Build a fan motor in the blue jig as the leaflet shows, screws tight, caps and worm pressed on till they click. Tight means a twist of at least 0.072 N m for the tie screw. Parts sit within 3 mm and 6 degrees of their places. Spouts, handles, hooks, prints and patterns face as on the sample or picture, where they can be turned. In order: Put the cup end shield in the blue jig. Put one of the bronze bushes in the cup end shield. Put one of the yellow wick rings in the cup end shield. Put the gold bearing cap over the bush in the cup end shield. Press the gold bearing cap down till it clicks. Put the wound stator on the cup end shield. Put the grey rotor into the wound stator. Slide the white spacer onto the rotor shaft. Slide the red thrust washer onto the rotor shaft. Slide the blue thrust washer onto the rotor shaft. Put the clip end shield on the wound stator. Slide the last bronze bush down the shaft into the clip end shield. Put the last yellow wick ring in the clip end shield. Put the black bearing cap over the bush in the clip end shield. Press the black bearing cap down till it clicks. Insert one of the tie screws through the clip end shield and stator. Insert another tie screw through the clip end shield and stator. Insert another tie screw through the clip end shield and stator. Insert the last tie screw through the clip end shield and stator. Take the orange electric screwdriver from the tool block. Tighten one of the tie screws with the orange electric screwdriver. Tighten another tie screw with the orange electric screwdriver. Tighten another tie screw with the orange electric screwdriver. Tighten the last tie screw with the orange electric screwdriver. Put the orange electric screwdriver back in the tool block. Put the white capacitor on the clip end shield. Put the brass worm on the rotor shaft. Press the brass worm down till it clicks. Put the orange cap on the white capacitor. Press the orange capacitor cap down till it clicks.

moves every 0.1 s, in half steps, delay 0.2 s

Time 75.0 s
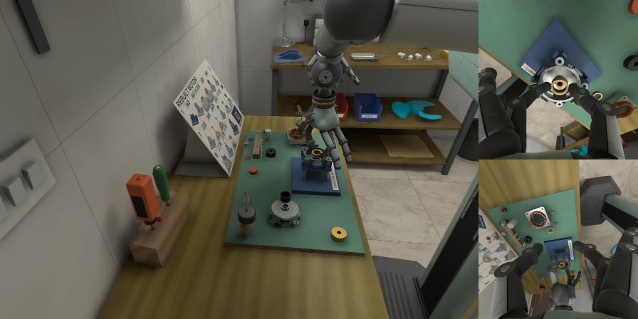C536 R568595490495598483597500474048t500466645i523600632m500532646r477600632e626504550 L553626432501600497445503583026t500525645i523405635m500481647r477406635e545521369

hold
hold
L502500499
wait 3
L502496496t500499500m500502500
Lt500500501m500501500
Lt500501500m500499500
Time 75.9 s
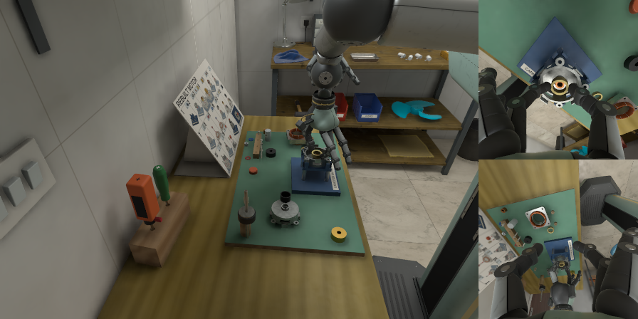C536 R569595490495598483597500474048t500466645i523600632m500532646r477600632e626504550 L553626432501600497445503583026t500525645i523405635m500481647r477406635e545521369

L502498499
L502496499t500501500m500499500
Lt500502500m500498500
Lt500503500m500498500
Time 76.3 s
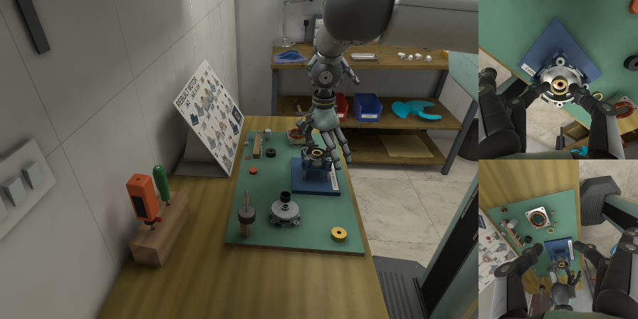C536 R569595490495598483597500474048t500466645i523600632m500532646r477600632e626504550 L553626432501600497445503583029t500526645i523405635m500480647r477406635e545521369

L500494497
L500484497
L503476498m500499500
L503476498t500499500i500496497m500497500r500496497
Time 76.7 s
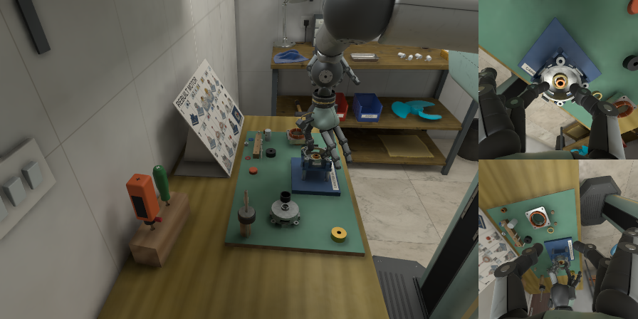C536 R569595490495598483597500474048t500466645i523600632m500532646r477600632e626504550 L553624432501600498445502583033t500529645i523405635m500478647r477406635e545520369

L502480496i500494496r500495496
L500486497t500498500r500493495
Li500496497
hold
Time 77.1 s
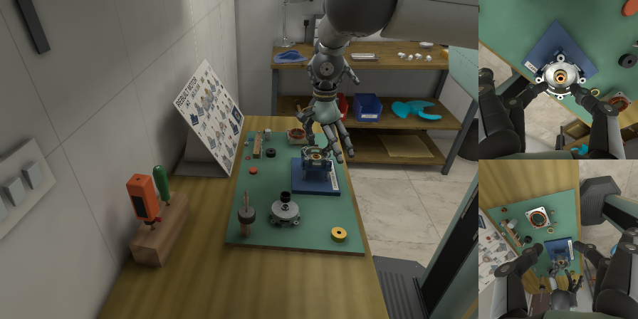C536 R569595490495598483597500474048t500466645i523600632m500532646r477600632e626504550 L553620432501600498445502583035t500528645i523399631m500475647r477401632e545518368

Lr500499499
Li500499499r500499499
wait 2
L503488490t500502500m500497500
L504480478t500506500m500494500
L504484446t500507500m500493500
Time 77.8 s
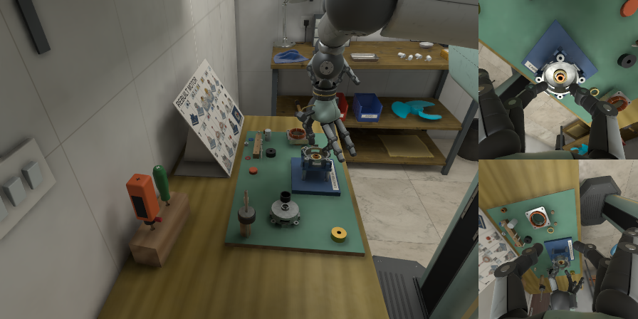C536 R569595490495598483597500474048t500466645i523600632m500532646r477600632e626504550 L553619432501600497445503583035t500527645i523398629m500475647r477398629e545517367

L504496416t500505500
L505510396e501496411
L506524388
L508532389503500500500
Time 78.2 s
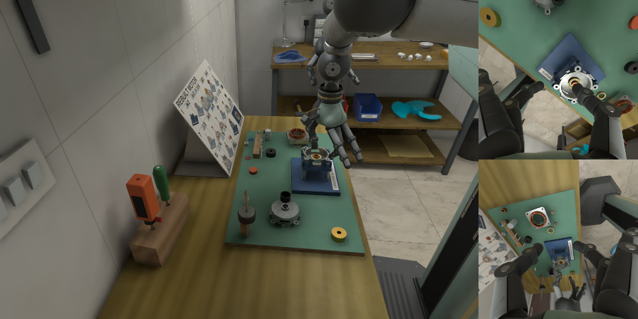C536 R569595490495598483597500474048t500466645i523600632m500532646r477600632e626504550 L554618416500600498445502583047t500533645i523397629m500468647r477398629e545515352

L507536392
L507540392
L505542396
L505542406501500502500
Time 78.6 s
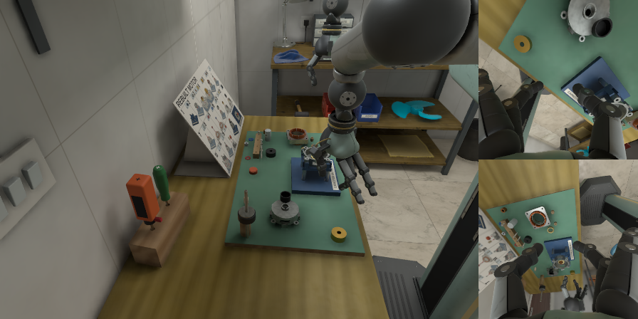C536 R569595490495598483597500474048t500466645i523600632m500532646r477600632e626504550 L555626392500600499445501583048t500533645i523397629m500468647r477398629e549520329

L505538423e532522431
L506532442
L504528460e519524465
L502522479e513526476
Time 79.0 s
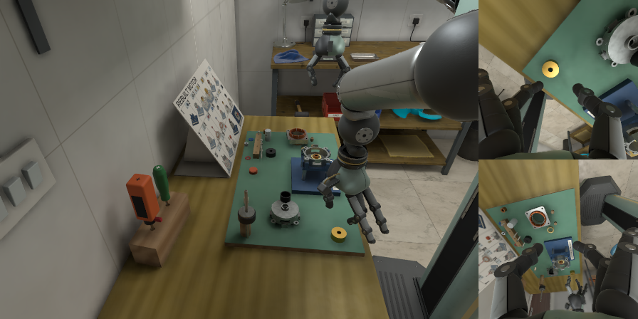C536 R569595490495598483597500474048t500466645i523600632m500532646r477600632e626504550 L556635374500600500445500584048t500533645i523397629m500468647r477398629e556526312

L501516492e508526487
Le499516498
L502500499
hold
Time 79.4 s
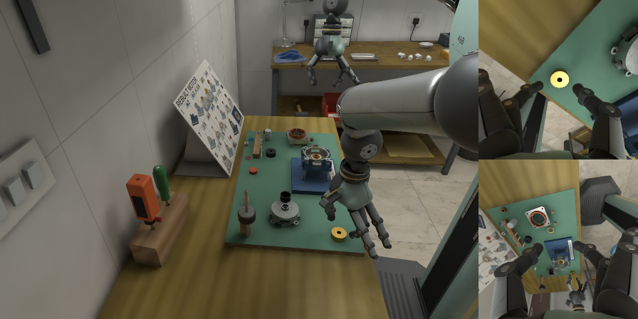C536 R568595490495598483597500474048t500466645i523600632m500532646r477600632e626504550 L556639371500600499445500584048t500533645i523397629m500468647r477398629e558531309

hold
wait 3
L501500502
hold
hold
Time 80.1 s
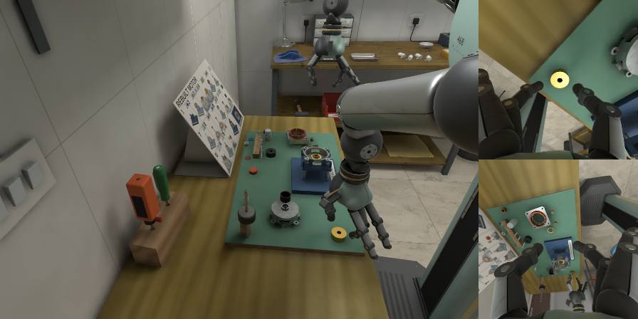C536 R568595490495598483597500474048t500466645i523600632m500532646r477600632e626504550 L556639371500600499445500584048t500533645i523397629m500468647r477398629e558531309

hold
L501508502
L500516503
L501524502
L502524499
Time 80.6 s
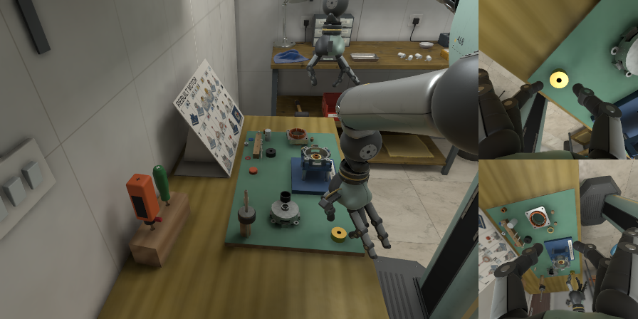C536 R569595490495598483597500474048t500466645i523600632m500532646r477600632e626504550 L556640372500600499445500584048t500533645i523397629m500468647r477398629e557532310

L502520499
L503512500
hold
L502500499
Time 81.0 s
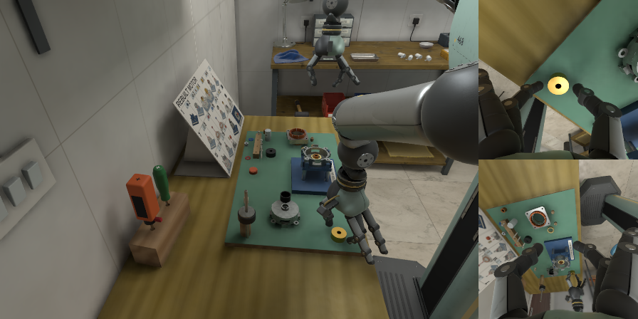C536 R568595490495598483597500474048t500466645i523600632m500532646r477600632e626504550 L556645372500600499445501584048t500533645i523397629m500468647r477398629e557535311

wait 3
Lt500496500m500505500
Lt500495500m500506500
Lt500495500
Lt500495500m500506500
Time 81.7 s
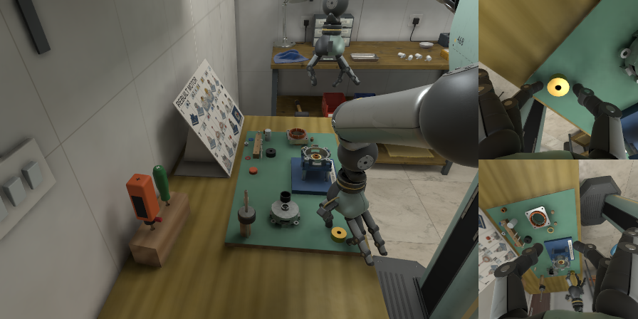C536 R568595490495598483597500474048t500466645i523600632m500532646r477600632e626504550 L556646372500600499445501584045t500532645i523397629m500470647r477398629e557535311

Lt500494500m500506500
Lm500506500
Lt500499500m500503499
Lt500497499i500503502m500507498r500503502
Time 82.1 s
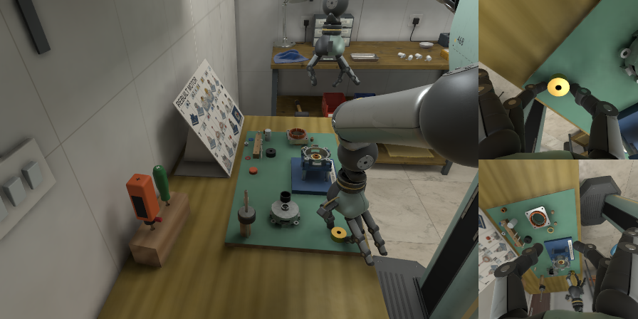C536 R568595490495598483597500474048t500466645i523600632m500532646r477600632e626504550 L556646372500600499445501584033t500527645i523397629m500476647r477398629e557535311

Li500505504r500504504
Lt500495499i500506505m500507498r500504504
Li500505504r500505504
Li500506504
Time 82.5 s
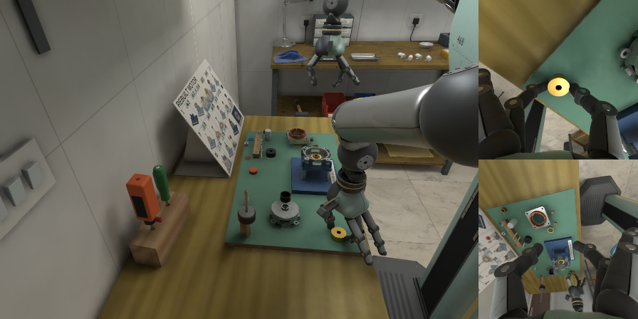C536 R568595490495598483597500474048t500466645i523600632m500532646r477600632e626504550 L556646372500600499445501584032t500527645i523401632m500477647r477400631e557535311

Li500505504r500503503
L502494499i500504503r500505503
L502482499
L502466506
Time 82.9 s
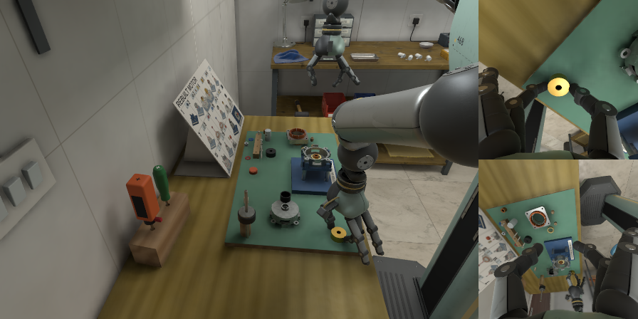C536 R568595490495598483597500474048t500466645i523600632m500532646r477600632e626504550 L556645372500600499445501584032t500526645i523407637m500477647r477405635e557535311

L500448517
L499434537e484462529
L501428563e470454555
L500432583e464458577
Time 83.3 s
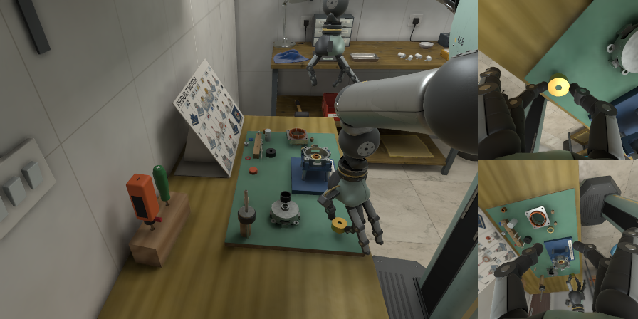C536 R569595490495598483597500474048t500466645i523600632m500532646r477600632e626504550 L556635376499600500445500584032t500526645i523409638m500477647r477409638e555529313

L498438597e462462593
L497450600e468470596
L498458604e474472602
L497468607e481462609
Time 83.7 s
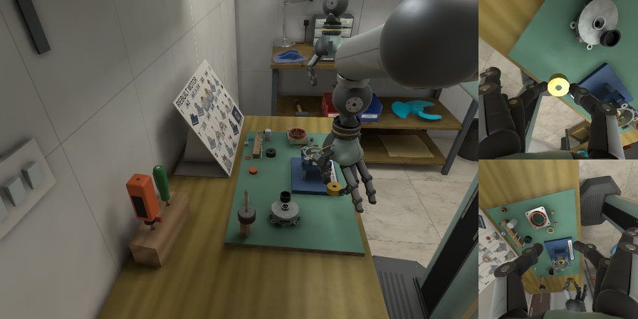C536 R568595490495598483597500474048t500466645i523600632m500532646r477600632e625504550 L555621397499600499445500583032t500526645i523409638m500477647r477409638e548520332

L497476610e489464613
L496486606e495484604
L499500592e498504587
L498510570
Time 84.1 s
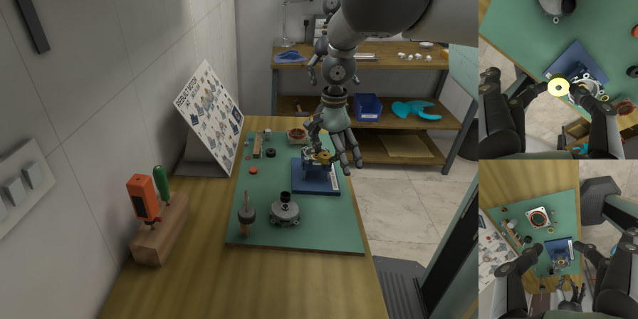C536 R569595490495598483597500474048t500466645i523600632m500532646r477600632e626504550 L554616421500600499445500583032t500526645i523409638m500477647r477409638e545514356

L500522544503502500500
L501524522
L500518507
L500512500
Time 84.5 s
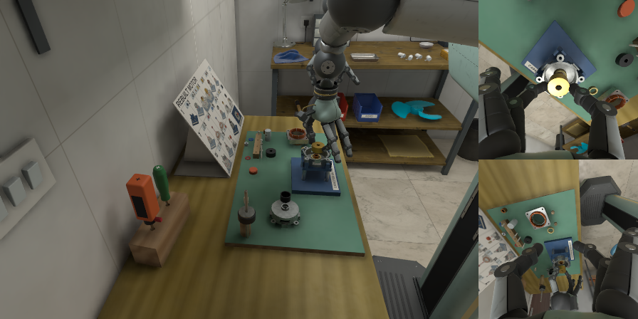C536 R568595490495598483597500474048t500466645i523600632m500532646r477600632e626504550 L553620433500600500445500584032t500526645i523409638m500477647r477409638e545517367

hold
hold
hold
L502498496
hold
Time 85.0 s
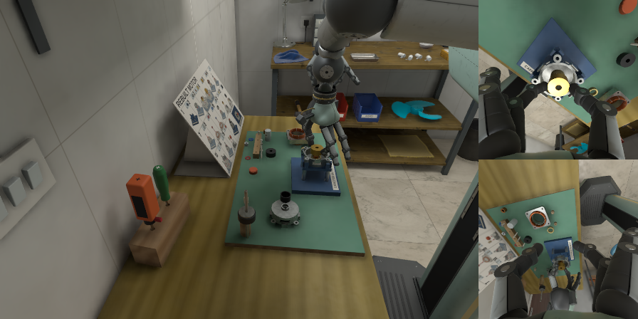C536 R569595490495598483597500474048t500466645i523600632m500532646r477600632e626504550 L553622433500600500445500584032t500526645i523409638m500477647r477409638e545518368

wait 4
L502498496
hold
hold
hold
L502504496
L502510496500500503500
L502512496
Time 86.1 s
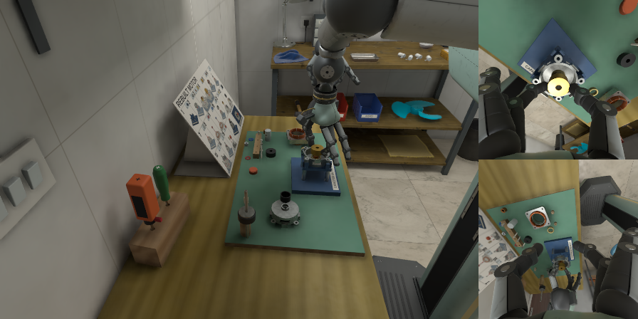C536 R569595490495598483597500474048t500466645i523600632m500532646r477600632e626504550 L553622433500600500445500584032t500526645i523409638m500477647r477409638e545519367

L503508498500500500500
L502506499
L502504499
L502502496
